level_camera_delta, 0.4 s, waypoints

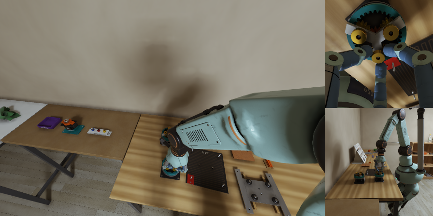R 63 577 223, 0 100 0, 97 0 25, 22, tips 0 -19 147, 17 6 146, -15 12 147. Base. Camera 669, 0 68 74, 100 0 0

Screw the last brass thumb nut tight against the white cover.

R500498500500483500501t500501500i500503500m498498500
